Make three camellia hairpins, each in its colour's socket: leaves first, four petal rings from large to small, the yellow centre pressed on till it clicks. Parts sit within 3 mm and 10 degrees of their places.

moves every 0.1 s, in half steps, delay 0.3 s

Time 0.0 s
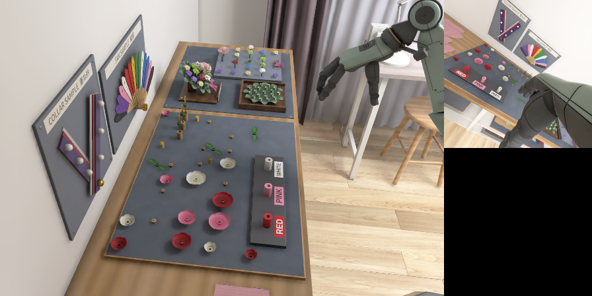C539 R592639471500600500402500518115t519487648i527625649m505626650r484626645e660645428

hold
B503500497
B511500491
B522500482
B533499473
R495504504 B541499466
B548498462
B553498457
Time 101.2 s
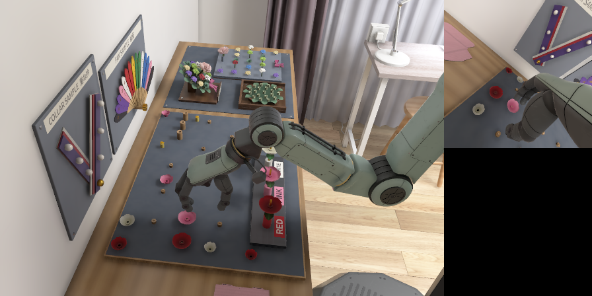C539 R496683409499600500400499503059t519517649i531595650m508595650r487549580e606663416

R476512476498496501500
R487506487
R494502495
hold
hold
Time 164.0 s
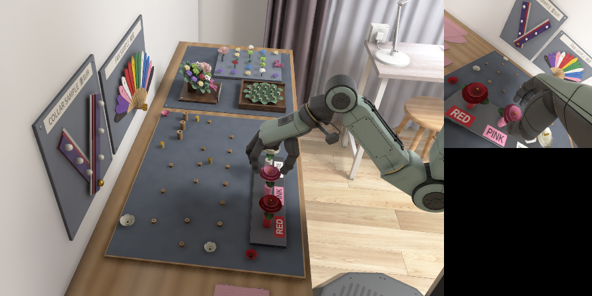C539 R540673436497600500401497515047t519523649i531589650m508590650r487549578e638668417

R455472487500514500500
R424488478500520500500
R410504471500524500500
R408516470500524500500
R410522471501524502500
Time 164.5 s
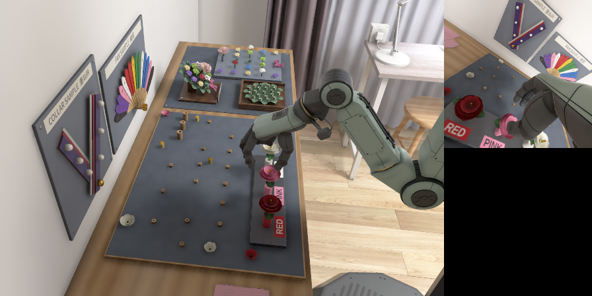C539 R533667434497600500403497523047t519523649i531589650m508590650r487548580e630668419

R410526471501526502500
R408528473500526503500
R408530473500526503500
R410528471501524502500
R410528471501524502500
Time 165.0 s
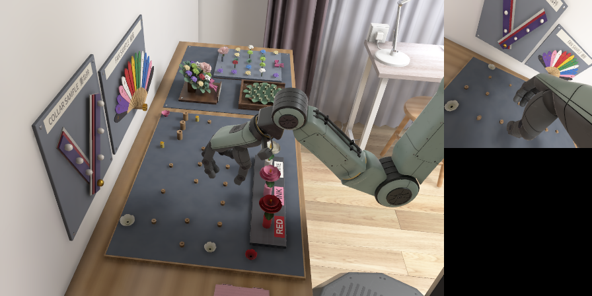C539 R508672426498600501411498546047t520523649i531589650m508590650r487548580e611665417

R411528473502524503500
R414528473501524504500
R420526476500524503500
R424524478500522503500
R430522481501518502500
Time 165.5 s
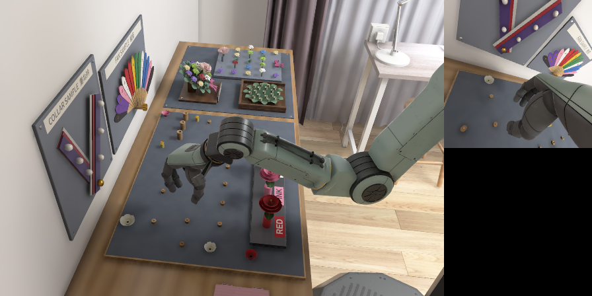C539 R483680419498600503425497566047t520523649i531589650m508590650r487548580e591657411

R437520481501516502500
R441518483500516503500
R446518486498516501500
R449516486498514501500
R461512489501510502500
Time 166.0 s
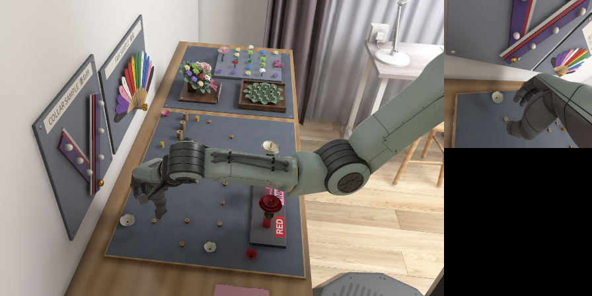C539 R463686412498600504438496579047t520523649i531589650m508590650r487548580e572644405

R477508493501506502500
R488504497498504501500
hold
hold
hold
